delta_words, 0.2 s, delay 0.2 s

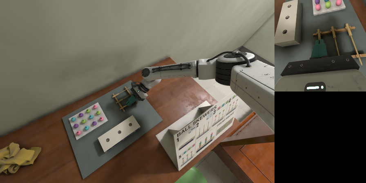R -52 635 281, -65 61 -45, -57 0 82, 2. Base. Head -30 60. Camera 667, 0 87 50, 100 0 0

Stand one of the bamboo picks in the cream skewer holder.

R left 3 up 38 near 9 tipaway 9 ccw 7 tipleft 4 close 2 B500500500
